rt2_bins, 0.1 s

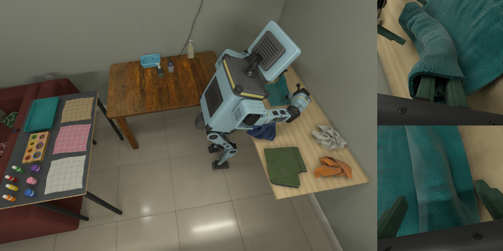R 590 114 845, 0 58 -82, 100 1 1, 99. L 589 293 873, 0 -79 -62, -35 58 -74, 13. Base. Camera -406 -939 2207, 5 55 -83, 99 -14 -4

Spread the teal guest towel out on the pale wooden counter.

0 128 129 124 128 128 128 26 128 128 128 128 128 128 224 128 128 128
